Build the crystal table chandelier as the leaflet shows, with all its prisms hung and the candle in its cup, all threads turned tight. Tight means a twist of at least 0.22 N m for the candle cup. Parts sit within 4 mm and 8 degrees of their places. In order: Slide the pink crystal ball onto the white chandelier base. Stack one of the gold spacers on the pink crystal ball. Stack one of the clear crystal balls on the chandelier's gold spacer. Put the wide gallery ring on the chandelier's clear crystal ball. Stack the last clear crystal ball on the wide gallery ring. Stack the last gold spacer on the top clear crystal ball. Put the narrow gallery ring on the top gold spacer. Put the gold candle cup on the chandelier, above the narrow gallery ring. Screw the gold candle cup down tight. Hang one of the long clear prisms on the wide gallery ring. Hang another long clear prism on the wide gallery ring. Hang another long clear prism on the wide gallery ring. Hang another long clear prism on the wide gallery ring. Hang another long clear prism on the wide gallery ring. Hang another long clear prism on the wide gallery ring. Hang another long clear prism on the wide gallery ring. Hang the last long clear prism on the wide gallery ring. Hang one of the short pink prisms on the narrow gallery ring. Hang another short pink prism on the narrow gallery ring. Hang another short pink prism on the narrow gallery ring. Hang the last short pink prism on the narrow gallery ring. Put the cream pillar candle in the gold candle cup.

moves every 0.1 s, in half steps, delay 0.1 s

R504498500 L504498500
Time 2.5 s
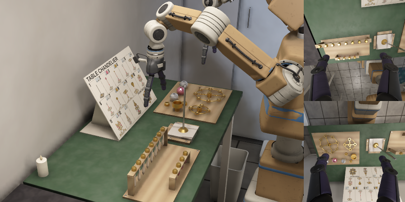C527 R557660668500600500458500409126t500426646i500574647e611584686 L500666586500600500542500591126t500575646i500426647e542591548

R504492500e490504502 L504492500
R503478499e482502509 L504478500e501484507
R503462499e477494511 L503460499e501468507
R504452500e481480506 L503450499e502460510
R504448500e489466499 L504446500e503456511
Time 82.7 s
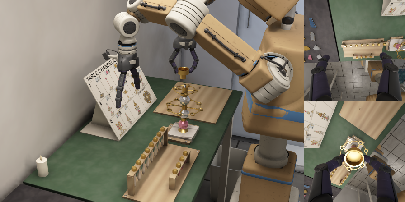C527 R529666641499600501598500521041t500470646i500528646e575581668 L478651555500600500536500593126t500575646i500426647e523576521

R506498454498482499500
R505500478498490499500
hold
hold
hold
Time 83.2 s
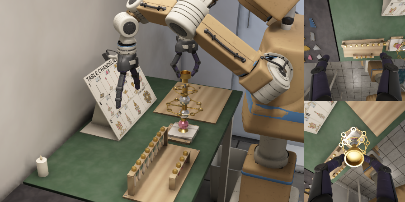C527 R530666633500600500594500533041t500470646i500528646e574580664 L478651555500600500536500593126t500575646i500426647e523576521

hold
R504498502
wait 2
R504504502
R504510500
R503512499
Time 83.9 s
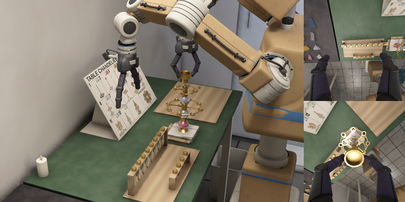C527 R530667633500600500594500533041t500470646i500528646e574581665 L478651555500600500536500593126t500575646i500426647e523576521

R502512501
R504512502
R504510500
hold
R504500502
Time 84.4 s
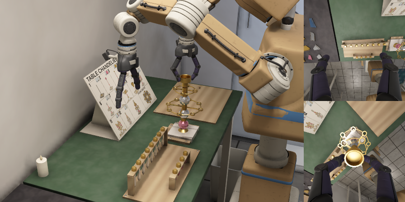C527 R530670633500600500594500533041t500471646i500528646e572583665 L478651555500600500536500593126t500575646i500426647e523576521

hold
hold
R504498502500546500500
R502498501502590501500
R501500503502606501500e494508499
R503500504500608500500
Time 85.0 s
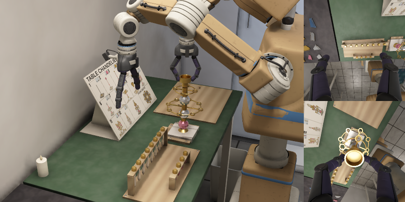C527 R530670633500600500598500481041t500471646i500528646e571585666 L478651555500600500536500593126t500575646i500426647e523576521

R503498504499608502500e499500497
R503498504500608500500
R504498502500610500500e498500495
R504500502500610500500e498500495
R504500502502610501500e500498496
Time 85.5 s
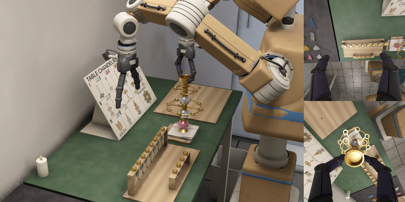C527 R530670633500600500537500407041t500471646i500529646e571585666 L478651555500600500536500593126t500575646i500426647e523576521

R505498503500610500500
R505498503500608500500e496504498
R505500503500608500500e500496496
R505500503500610500500e499500497
R505498503500608500500e498504499
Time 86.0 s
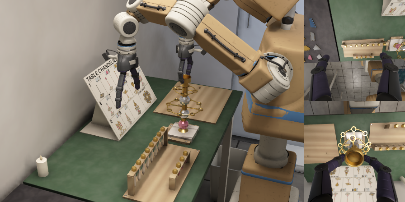C527 R530670633500600500449500414041t500471646i500529646e571585666 L478651555500600500536500593126t500575646i500426647e523576521

R505498503500608500500e496506498
R505500503500610500500e496508500
R506500501500608500500e496504498
R504498500500604500500
R504498500500564500500
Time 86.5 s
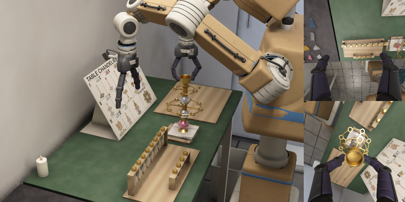C527 R530670633500600500400500496041t500471646i500529646e571585666 L478651555500600500536500593126t500575646i500426647e523576521

R504498502500524500500
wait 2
Rt500509498i500486497
Rt500499500i500499500
Rt500498500i500502500
R504500500t500496500i500504500
Rt500495500i500506500
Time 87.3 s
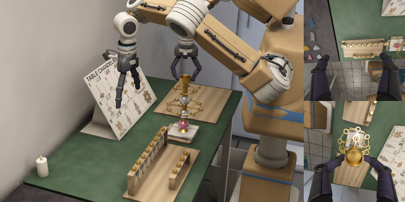C527 R530670633500600500401500515045t500468646i500530646e571586667 L478651555500600500536500593126t500575646i500426647e523576521

Rt500495500i500506500
Rt500497500i500504500
Rt500499500
R503498499500476500500
R503498499500432500500
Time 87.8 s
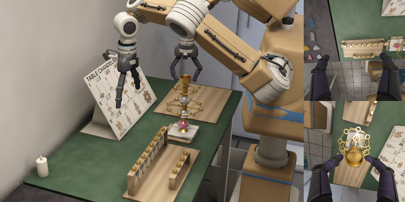C527 R530671633501600500401501515056t500463646i500536646e571586667 L478651555500600500536500593126t500575646i500426647e523576521

R503496499500400500500e506482485
R503496499500390500500
R504498500500388500500
R504498500499388502500e508482488
R504498500500388500500
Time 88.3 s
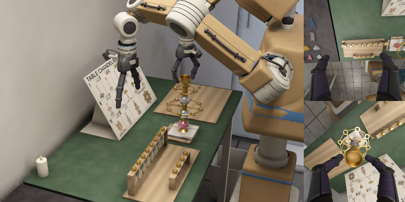C527 R530671633500600501429501429056t500463646i500536646e573581664 L478651555500600500536500593126t500575646i500426647e523576521

R504496500500388500500
R502498501498390499500e508482484
R504498502498386499500
R504496502500386500500
R504496500500390500500
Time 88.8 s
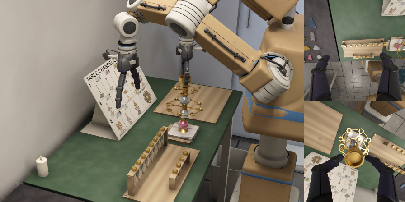C527 R530671633500600500515500401056t500463646i500536646e575577660 L478651555500600500536500593126t500575646i500426647e523576521

R504498502500388500500
R504498502499390502500e500500496
R504498500499388502500e497504501
R504498502500386500500e496506503
R504496502500386500500e496504500
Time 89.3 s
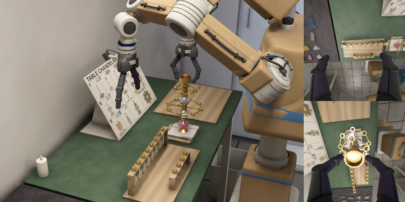C527 R530670633500600500596500471056t500463646i500536646e577575658 L478651555500600500536500593126t500575646i500426647e523576521

R502498501500388500500
R503498499500388500500e496504500
R504498502500388500500
R504498502500390500500e497504501
R504498502500388500500e496506503
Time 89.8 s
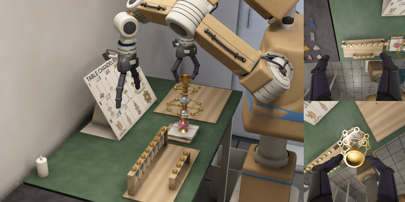C527 R530670633500600500573500568056t500463646i500536646e577574658 L478651555500600500536500593126t500575646i500426647e523576521

R504496502500388500500
R502496501500386500500e498504499
R502498501500388500500
R504498502498388499500e496504500
R504496502500388500500
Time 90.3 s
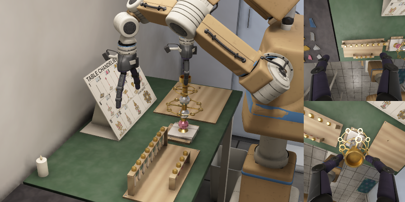C527 R530670633500600500479500598056t500463646i500536646e577574658 L478651555500600500536500593126t500575646i500426647e523576521

R503498499500390500500
R503498499500412500500t500505500i500495500
R504498500500458500500
R504498502t500505500
Rt500505500i500495500
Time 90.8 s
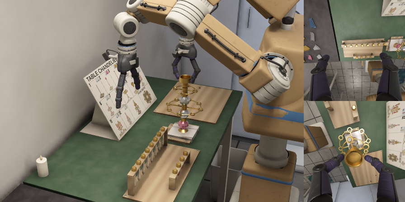C527 R530670633500600501420500560048t500467646i500533646e578572655 L478651555500600500536500593126t500575646i500426647e523576521

Rt500505500i500495500
Rt500504499i500494499
Rt500513496i500481495
Rt500522493i500469489
R504496502499524502500t500524492i500466487
R504496502499568502500t500525492
R504498502500602500500t500523492i500468488
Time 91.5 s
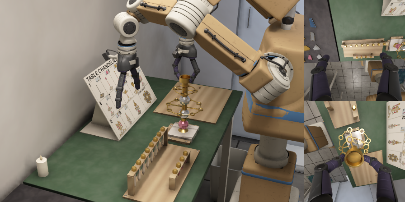C527 R530670633500600500429500570041t500470646i500529646e577573657 L478651555500600500536500593126t500575646i500426647e523576521

R504496502500614500500t500522493i500470489
R504496502500612500500t500521494i500471490
R504498502500614500500i500472490
R504496502500612500500t500520494
R504496500500612500500i500473491
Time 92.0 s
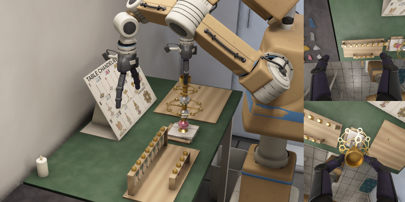C527 R530671633500600500513500599042t500470646i500529646e575577661 L478651555500600500536500593126t500575646i500426647e523576521

R504498500502614501500
R504498500502612501500
R504496500500612500500e490516506
R504496502500614500500
R504498502500614500500
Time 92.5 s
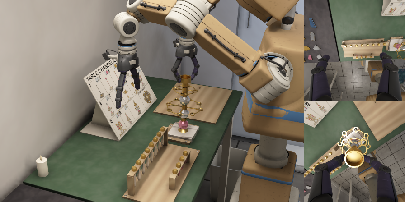C527 R530670633500600500596500528042t500470646i500529646e572583665 L478651555500600500536500593126t500575646i500426647e523576521

R504498500500612500500
R504498500500612500500e496506495
R504496500500614500500t500519494i500474491e499498493
R504496500500614500500e498500495
R503498499500612500500e496504495
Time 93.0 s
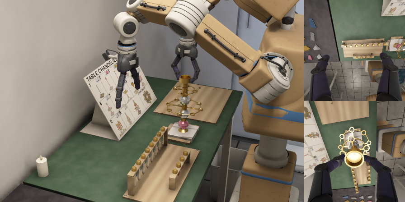C527 R530671633500600500573500431042t500470646i500529646e571585666 L478651555500600500536500593126t500575646i500426647e523576521

R503496499500612500500e496504495
R504496500500614500500e498500495
R504498500500614500500
R503496499500614500500e497502496
R502496501500612500500e498500495
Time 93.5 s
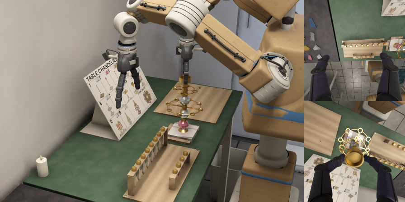C527 R530671633500600500478500403042t500470646i500529646e571585666 L478651555500600500536500593126t500575646i500426647e523576521

R504498500500614500500e500498496
R504498500500614500500
R502496501500614500500e497502496
R502496501500614500500
R504498502502612501500
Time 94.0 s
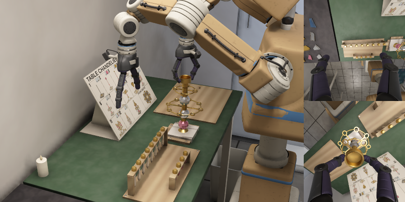C527 R530671633501600500404501470042t500470646i500529646e571586666 L478651555500600500536500593126t500575646i500426647e523576521

R504498502500588500500e494514504
R502496501500546500500
hold
hold
hold
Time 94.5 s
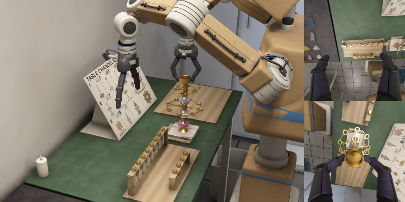C527 R530671633501600500402501520042t500470646i500529646e570587667 L478651555500600500536500593126t500575646i500426647e523577521

Rt500510498i500486497
Rt500499500i500499500
Rt500498500i500502500
R504498500t500497500i500504500
Rt500496500i500506500
Rt500495500
Rt500497500
Rt500499500
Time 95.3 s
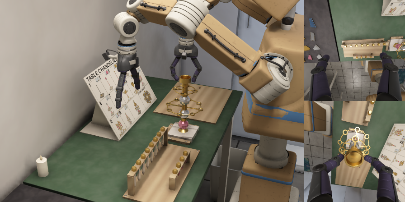C527 R530671633501600500402501520055t500463646i500535647e570587667 L478651555500600500536500593126t500575646i500426647e523577521

R504498502500476500500
R503498499500432500500
R503498499500400500500
R504498500500388500500
R504496500500388500500e508478488
